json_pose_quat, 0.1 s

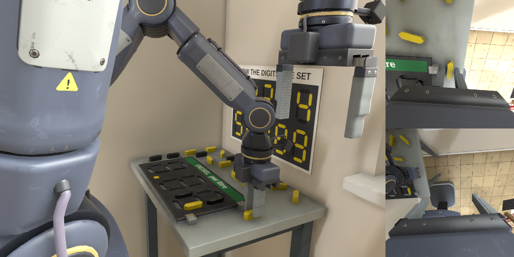R 422 -171 277, 0 0 -100, 0 -100 0, 110. L 484 21 19, 0 0 -100, -5 -100 0, 22. Base. Camera 102 -439 360, 42 87 -25, 90 -44 0
{"right": {"position": [0.422, -0.171, 0.277], "rotation": [0.000, -1.000, 0.000, 0.001], "gripper": 0.110}, "left": {"position": [0.484, 0.021, 0.019], "rotation": [0.002, 1.000, -0.023, 0.000], "gripper": 0.022}, "base": [0.000, 0.000, 0.000]}

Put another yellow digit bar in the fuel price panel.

{"left": {"position": [0.484, 0.021, 0.016], "rotation": [0.002, 1.000, -0.023, 0.001], "gripper": 0.002}}
